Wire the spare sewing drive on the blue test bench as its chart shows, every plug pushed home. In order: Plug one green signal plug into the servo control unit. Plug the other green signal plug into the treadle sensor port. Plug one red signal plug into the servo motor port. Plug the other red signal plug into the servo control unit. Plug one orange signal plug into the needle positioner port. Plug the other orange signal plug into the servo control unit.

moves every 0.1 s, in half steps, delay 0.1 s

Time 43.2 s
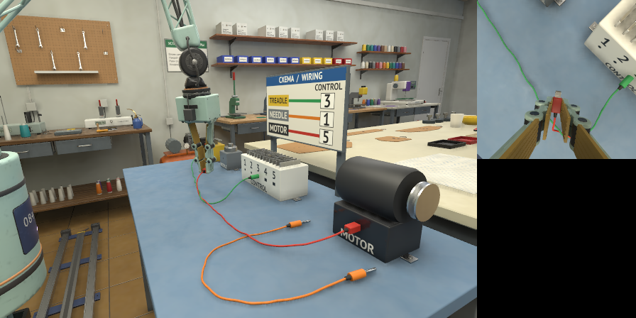C515 R471565474504600508589500454017e434370448

R520490476500538500500
R521490478498538501500
R521490478498538501500
R521492480498538499500
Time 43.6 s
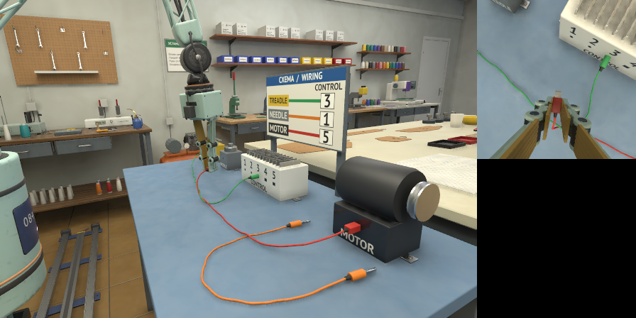C515 R475563469506600507570501429017e434368444

R523494477499538498500
R525492477499536498500
R531492471500532500500
R549492461498520501500
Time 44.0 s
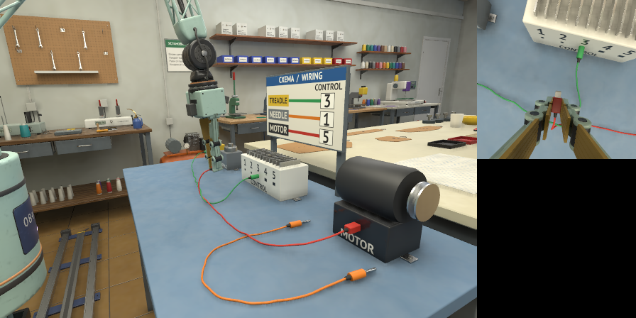C515 R480561464508600505549500413017e435367441

R569494450
R586500445
R595510445
R598522450
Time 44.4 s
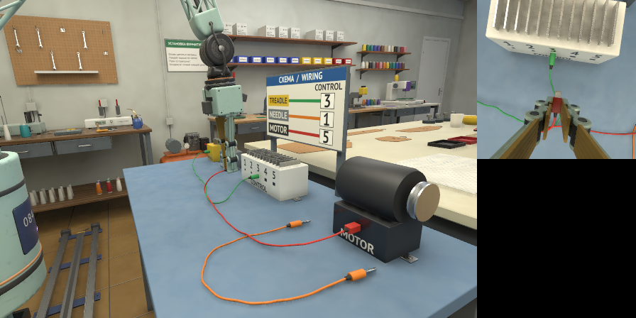C515 R495560454507600504544501410017e440369433

R595528455
R579538470
R560546485
R542542501
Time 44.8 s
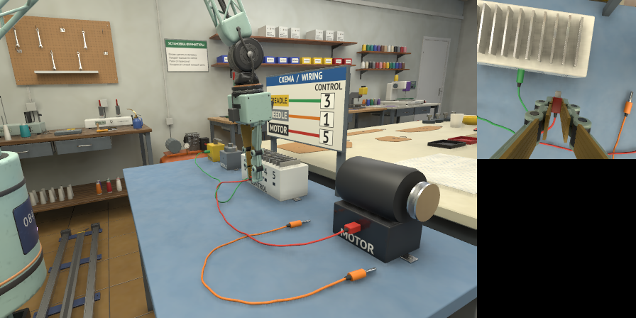C515 R513567446506600504544501410017e453378427

R527530509
R513516509501500496500
hold
hold
